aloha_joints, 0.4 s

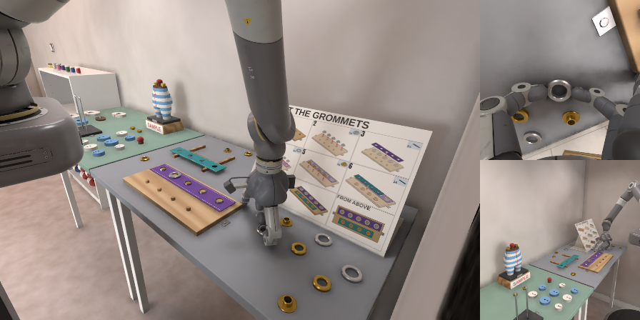R joints 51 56 30 113 -67 33 -45, 493 -198 6, 0 1 -100, 50 86 1, 35, tips 0 -31 158, 30 120 161, 0 27 159, -30 116 164. Torso joints 863. Camera 108 -553 435, 59 70 -41, 77 -64 1
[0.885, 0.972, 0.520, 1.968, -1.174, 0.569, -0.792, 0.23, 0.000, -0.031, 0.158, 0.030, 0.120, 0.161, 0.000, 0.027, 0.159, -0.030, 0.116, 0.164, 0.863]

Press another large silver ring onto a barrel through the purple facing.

[0.910, 0.917, 0.554, 1.998, -1.137, 0.601, -0.821, 0.13, 0.000, -0.028, 0.157, 0.030, 0.110, 0.168, 0.000, 0.024, 0.159, -0.030, 0.106, 0.170, 0.863]
